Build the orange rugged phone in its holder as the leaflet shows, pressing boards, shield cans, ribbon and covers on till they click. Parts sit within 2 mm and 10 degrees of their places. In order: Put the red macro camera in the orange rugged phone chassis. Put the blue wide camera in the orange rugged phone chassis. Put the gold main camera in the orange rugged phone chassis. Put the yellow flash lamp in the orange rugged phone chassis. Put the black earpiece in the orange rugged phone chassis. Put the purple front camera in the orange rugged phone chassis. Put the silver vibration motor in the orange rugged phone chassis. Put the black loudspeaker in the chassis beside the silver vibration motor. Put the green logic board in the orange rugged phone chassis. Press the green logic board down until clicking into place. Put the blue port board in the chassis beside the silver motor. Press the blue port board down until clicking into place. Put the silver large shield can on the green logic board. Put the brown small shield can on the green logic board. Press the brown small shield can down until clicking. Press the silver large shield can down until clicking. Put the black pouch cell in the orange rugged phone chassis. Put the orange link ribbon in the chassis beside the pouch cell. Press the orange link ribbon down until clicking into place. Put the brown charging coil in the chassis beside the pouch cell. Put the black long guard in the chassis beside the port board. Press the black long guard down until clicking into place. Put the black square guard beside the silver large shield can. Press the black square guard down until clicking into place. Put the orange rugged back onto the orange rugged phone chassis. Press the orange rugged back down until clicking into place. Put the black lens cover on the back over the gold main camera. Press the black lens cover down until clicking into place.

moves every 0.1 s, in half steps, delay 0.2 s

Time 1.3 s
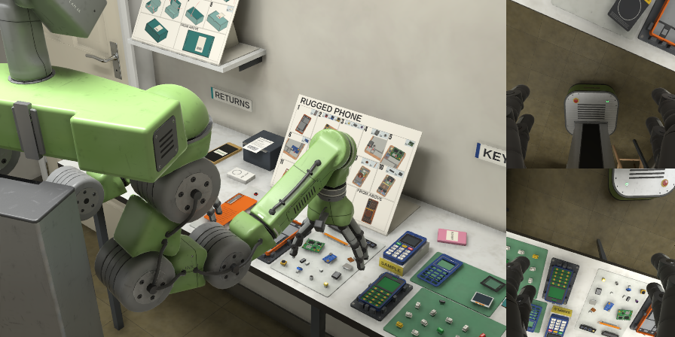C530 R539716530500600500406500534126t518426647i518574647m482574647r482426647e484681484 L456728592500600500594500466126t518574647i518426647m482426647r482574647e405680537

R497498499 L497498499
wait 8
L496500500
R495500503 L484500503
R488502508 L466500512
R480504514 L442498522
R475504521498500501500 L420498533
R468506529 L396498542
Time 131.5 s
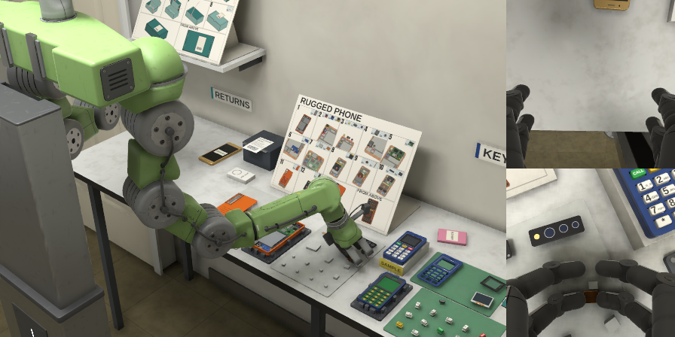C530 R564767592539590521547500412007t518488630i518512631m482513631r482487631e474707539 L423728704500600500576500435126t518574647i518426647m482426647r482574647e396677633

Rt500504500
Rt500504500
Rt500502500i500499500
Rt500500498i500496498m500496498r500504498
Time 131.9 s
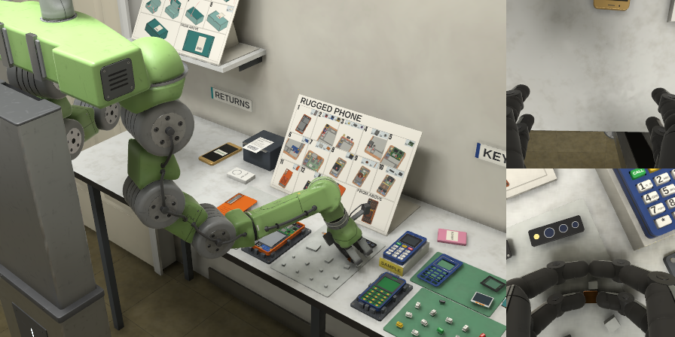C530 R564767592539590521547500412000t518492631i518506631m482513631r482486631e474707539 L423728704500600500576500435126t518574647i518426647m482426647r482574647e396677633

Rt500500498
Rt500502498m500495498r500505498
Ri500496498
hold
Rt500502499
R499492499
R499482499500502500500
R494468503500512500500
R485464508500526503500i500497498
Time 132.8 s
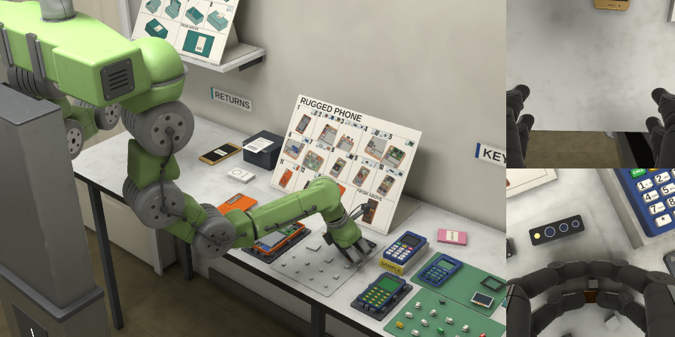C530 R564767592538590521547500412000t518492630i518505630m482513631r482486631e473707539 L423728704500600500576500435126t518574647i518426647m482426647r482574647e396677633

R475470515499544504500t500501499
R467478521500560506500
R460488525502572507500
R458494527502578507500
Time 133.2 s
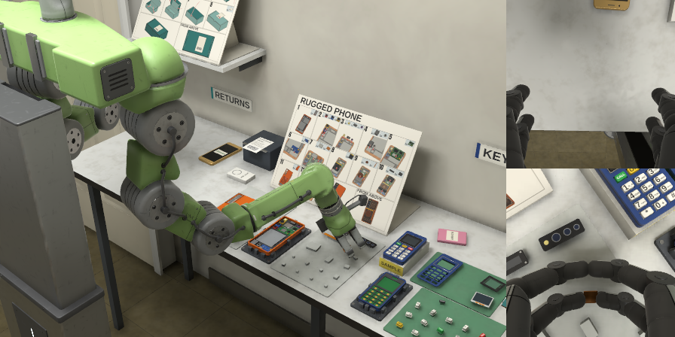C530 R560761594540591511525501403000t518492630i518505630m482513631r482486631e473706541 L423728704500600500576500435126t518574647i518426647m482426647r482574647e396677633

R456498527503582508500i500498499
R456498527503582508500
R457500526504582507500
R458500524506582505500
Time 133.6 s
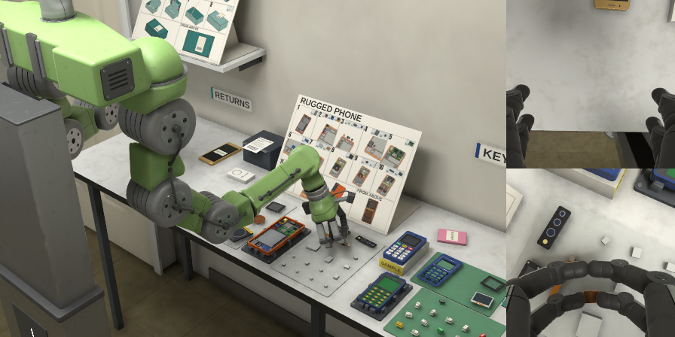C530 R552759599536593491470503405000t518492630i518505630m482513631r482486631e475704548 L423728704500600500576500435126t518574647i518426647m482426647r482574647e396677633

R458498524509582505500
R458498524509582505500
R458498524507582504500
R457498523509582503500
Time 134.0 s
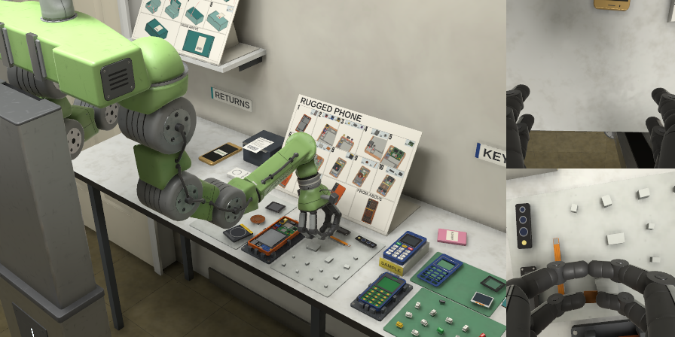C530 R543760604523595478422504438000t518492630i518505630m482513631r482486631e479701557 L423728704500600500576500435126t518574647i518426647m482426647r482574647e396677633

R457498523507580501500
R457498523508580500500
R457498523508582500500t500501499
R458498521508582497500
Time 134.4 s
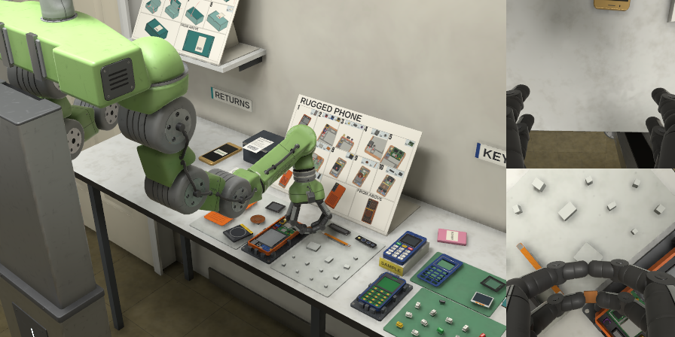C530 R533760609507596474401505491000t518492630i518505630m482513631r482486631e482699563 L423728704500600500576500435126t518574647i518426647m482426647r482574647e396677633

R461498521507576496500
R462502517506568497500
R472506512504554498500
R482510508504538498500
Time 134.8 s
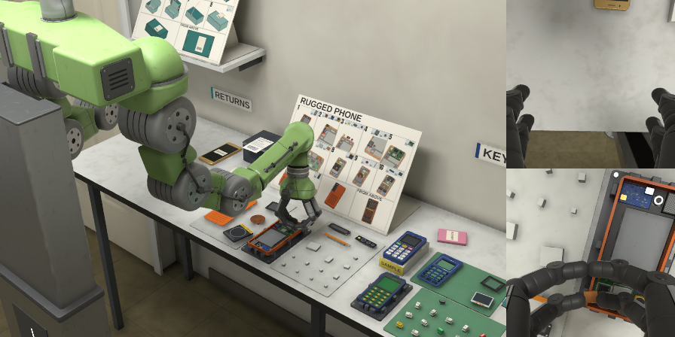C530 R525760614496597478411507546000t518491630i518505630m482513631r482486631e482699565 L423728704500600500576500435126t518574647i518426647m482426647r482574647e396677633

R489508503503520500500
hold
hold
hold
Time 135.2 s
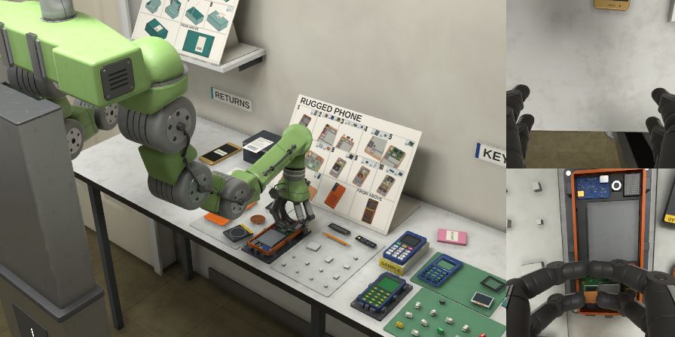C530 R521761616492598481425507566000t518491630i518505630m482513631r482486631e481701565 L423728704500600500576500435126t518574647i518426647m482426647r482574647e396677633

hold
R500504497499498499500
R500510497498498496500
R500510497
R498508496
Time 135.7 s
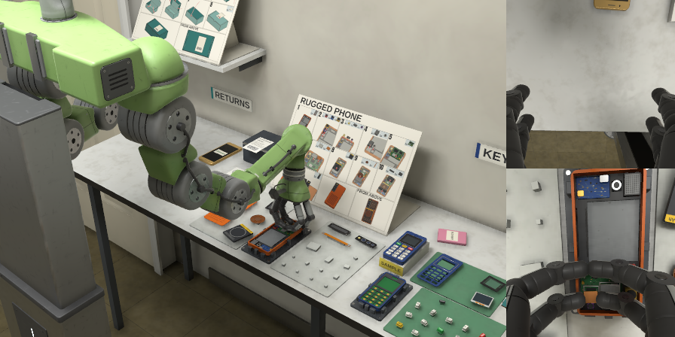C530 R521762616493598481424507565000t518491630i518505630m482513631r482486631e481701565 L423728704500600500576500435126t518574647i518426647m482426647r482574647e396677633

Rt500499499i500501499m500497498r500503498
Rt500495500i500507500m500500499r500500499
R500500497t500493501i500511501m500502500r500499500
Rt500494501i500510501m500503500r500498500
